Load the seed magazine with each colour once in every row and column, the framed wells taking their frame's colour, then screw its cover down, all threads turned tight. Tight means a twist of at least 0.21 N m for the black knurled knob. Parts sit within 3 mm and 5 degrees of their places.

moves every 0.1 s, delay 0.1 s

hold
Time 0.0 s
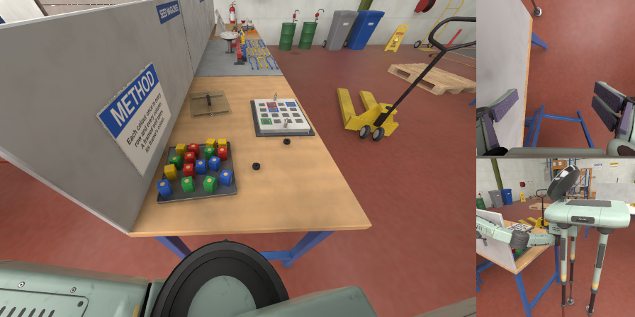C548 R385571330500600500402500479120e414541251

Re498505501
Re495512503
Re493517505
hold
hold
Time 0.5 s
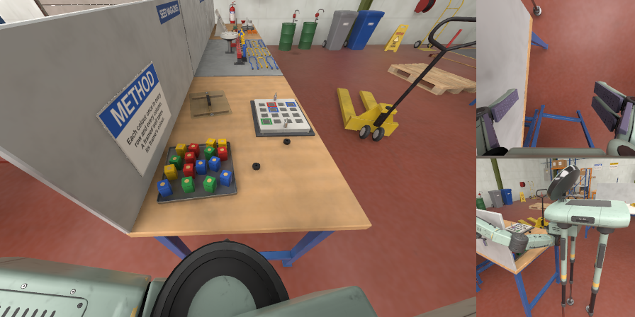C548 R385571330500600500402500479120e412545252

hold
hold
B498499502
B495496506
B490493510
B485490515
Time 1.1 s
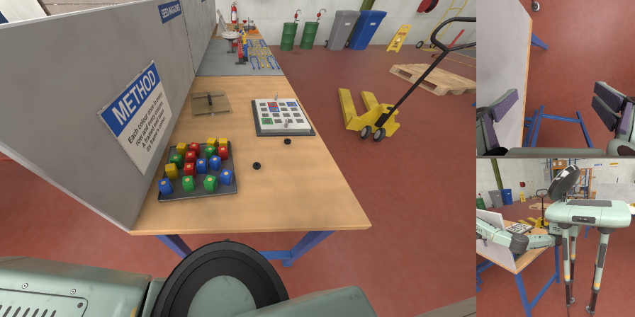C548 R385571330500600500402500479120e412546252

B481487519
B478484523
B473481528
B470479532
B466476536
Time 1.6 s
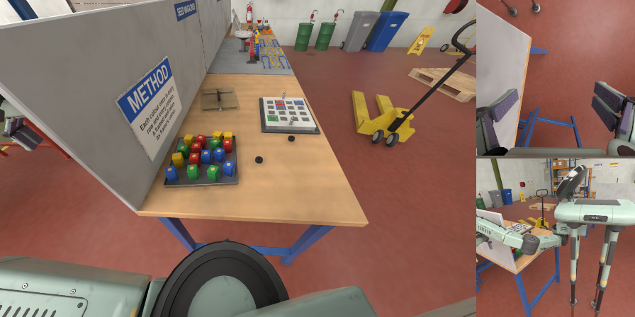C548 R385571330500600500402500479120e412546252

B462473540
B459470544
B456467547
B453465550
B450463553
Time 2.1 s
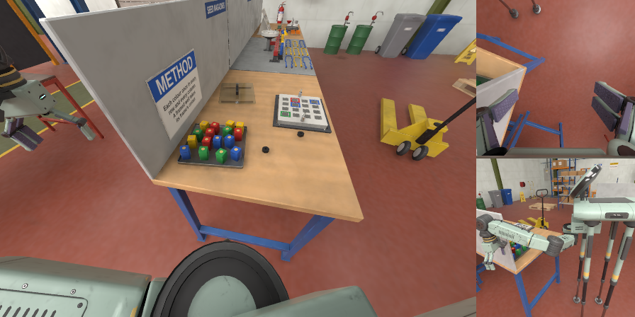C548 R385571330500600500402500479120e412546252

B449463554
B446460557
B445459559
B443457561
B443457562
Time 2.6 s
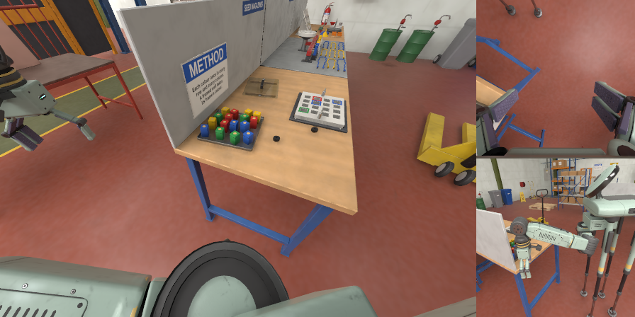C548 R385571330500600500402500479120e412546252

B442455563
B441455563
B439454565
B439455565
B440455564
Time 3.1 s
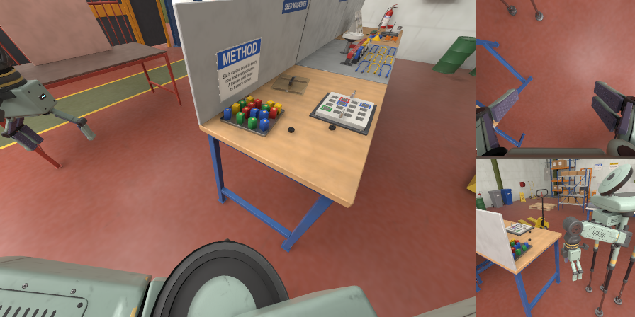C548 R385571330500600500402500479120e412546252

B440454564
B440454564
B442456563
B444458561
B444458561
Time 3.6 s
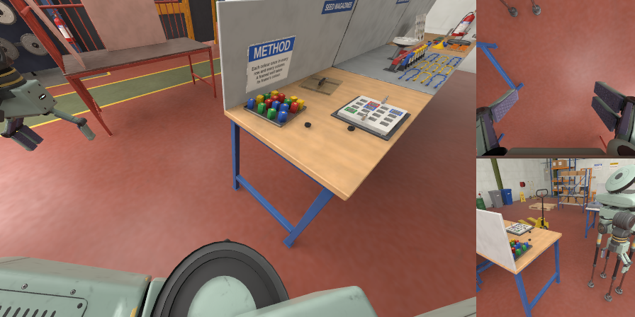C548 R385571330500600500402500479120e410546257

B446459558
B447461556
B451464552
B453465551
B456468546
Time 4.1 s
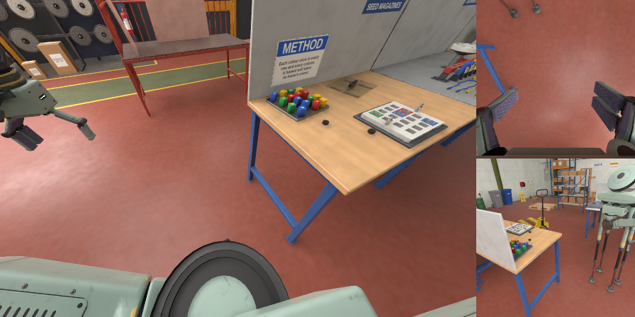C548 R385571330500600500402500479120e411546256

B459470543
B462473540
B466475537
B469478532
B473481528
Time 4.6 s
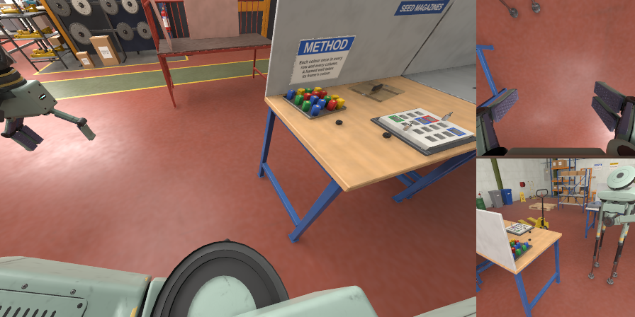C548 R385571330500600500402500479120e411546255

B477484524
B481487521
B485490516
B489492512
B493495507
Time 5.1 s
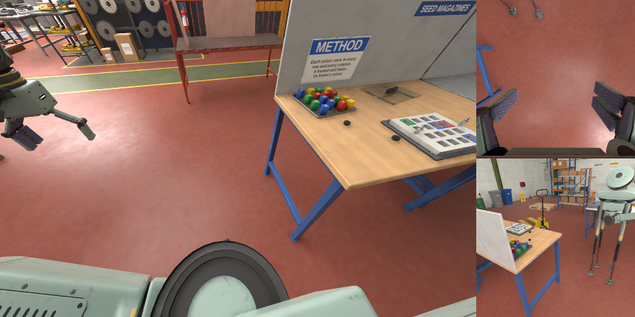C548 R385571330500600500402500479120e411546253

hold
B500499500
B501497499
B501494500
B501491500
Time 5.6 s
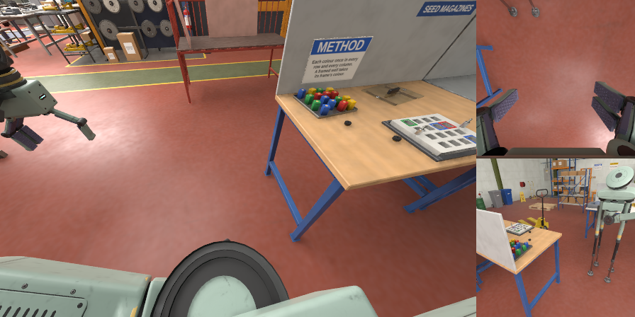C548 R385571330500600500402500479120e411546252

B502489500
B503486500
B503484500
B503482499
B504480499
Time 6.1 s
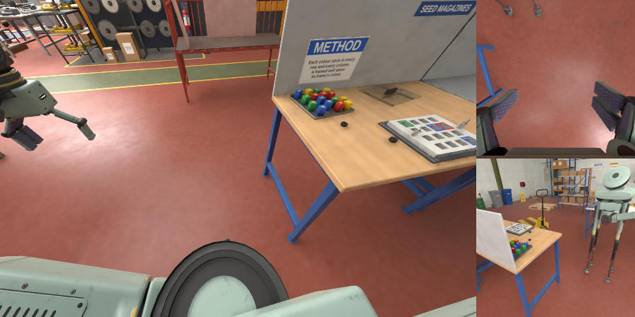C548 R385571330500600500402500479120e411546252

B505477500
B505475500
B505473499
B506471499
B506470499
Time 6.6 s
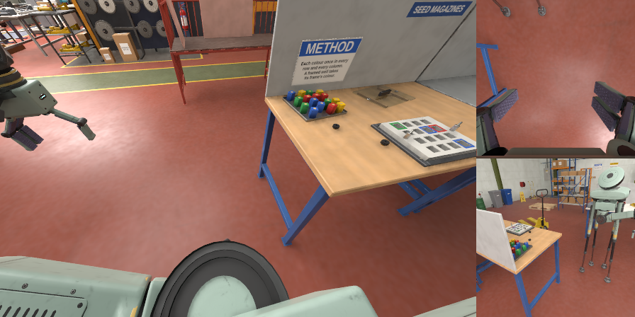C548 R385571330500600500402500479120e410546251

B507468500
B507466500
B507464499
B507462499
B508461499
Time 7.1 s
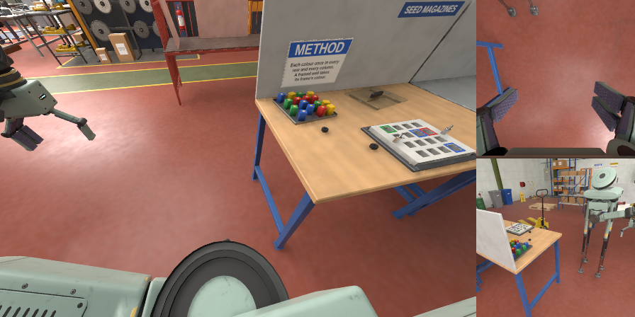C548 R385571330500600500402500479120e412546252

B508460499
B509458499
B509458499
B509457499
B509456499
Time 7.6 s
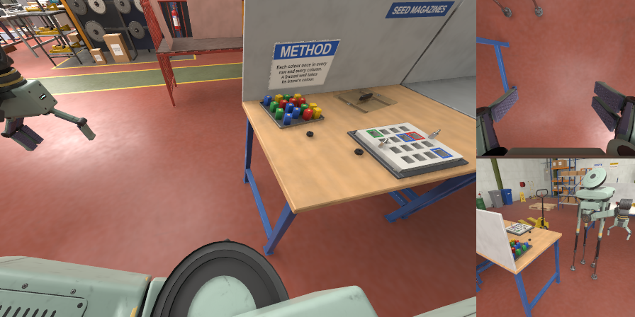C548 R385571330500600500402500479120e411546252

B509456499
B509454499
B509454499
B509453499
B509453499
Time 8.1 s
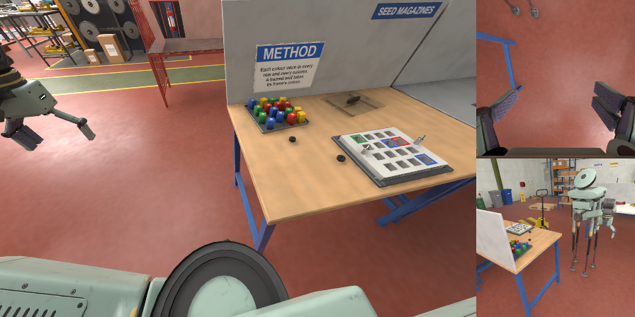C548 R385571330500600500402500479120e409546251

B509453499
B510453499
B510454499
B509454499
B509454499
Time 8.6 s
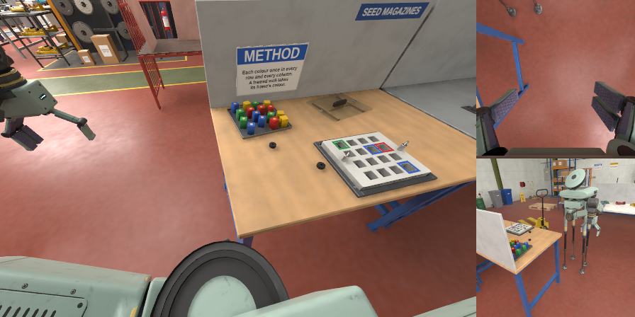C548 R385571330500600500402500479120e409546251

B509454499
B509455499
B509456499
B509457499
B508458499
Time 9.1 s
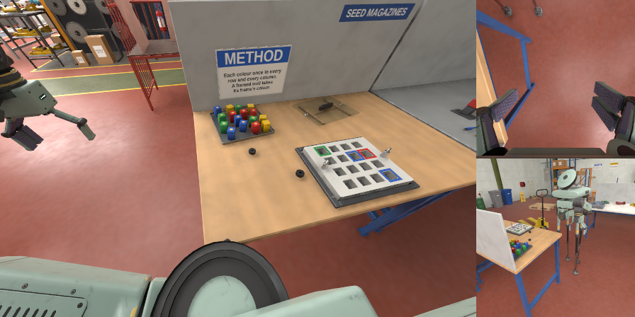C548 R385571330500600500402500479120e409546251

B508458499
B508460499
B508461499
B508463500
B507464500
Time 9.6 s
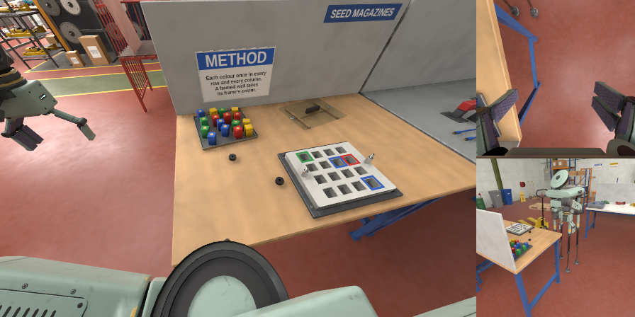C548 R385571330500600500402500479120e410546251

B507466499
B507468499
B506470499
B505471499
B505473499
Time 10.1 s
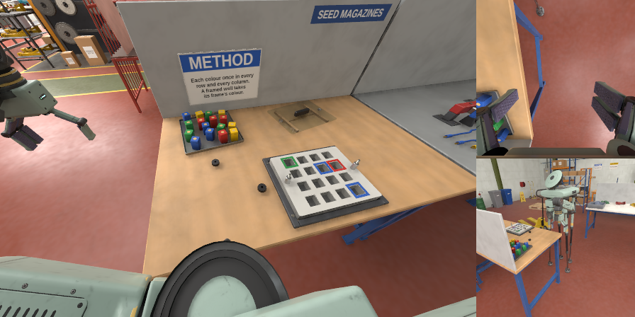C548 R385571330500600500402500479120e410546251

B505476500
B505478500
B504480500
B504482499
B503484499
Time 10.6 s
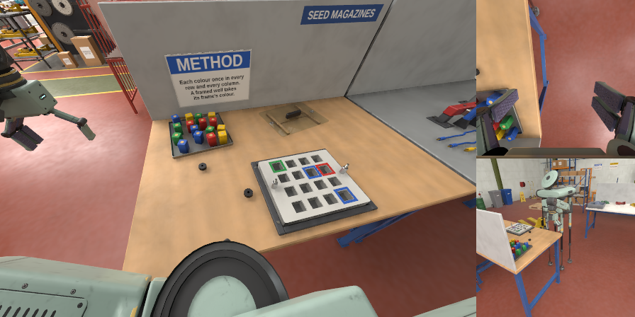C548 R385571330500600500402500479120e412546252

B503487500
B502489500
B502491500
B501494500
hold
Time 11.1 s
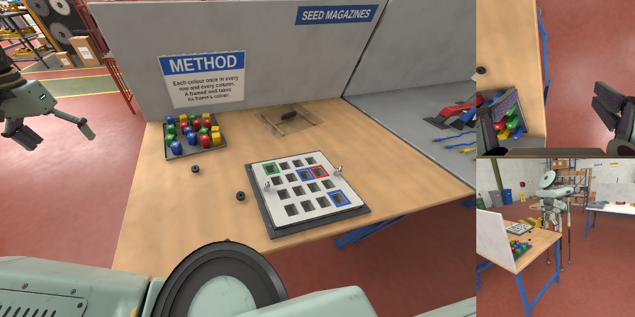C548 R385571330500600500402500479120e411546252

B500499500
hold
hold
hold
hold
R503501505500500500460
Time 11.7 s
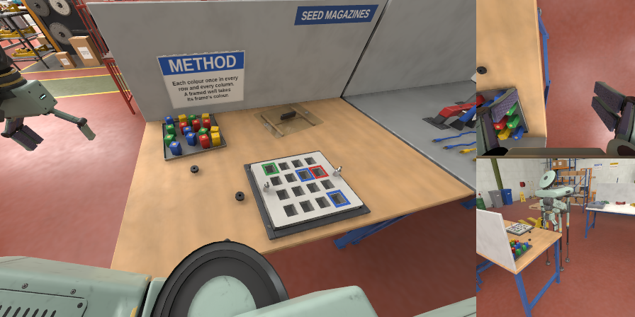C548 R385571330500600500402500479120e412546252

R506504512500499500460
R512508524500498500460
R517511534500497500460
R521514541500496500460e504502531
R523516545500496500460
